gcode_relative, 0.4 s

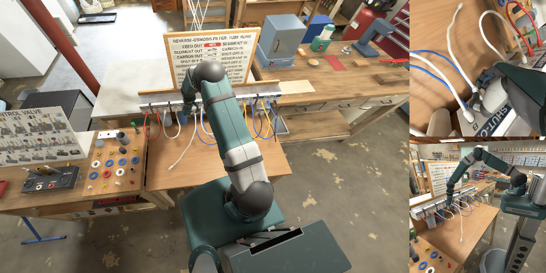R 647 7 196, 17 -59 -79, 11 81 -58, 3, tips 17 33 107, 22 55 109, 6 45 62. Base. Head -18 58. Camera 5 152 980, 50 -16 -85, -31 -95 0

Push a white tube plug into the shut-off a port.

G91 G1 X13.4 Y-1.3 Z0.2 A0.3 B-3.0 C-0.1 S0.0
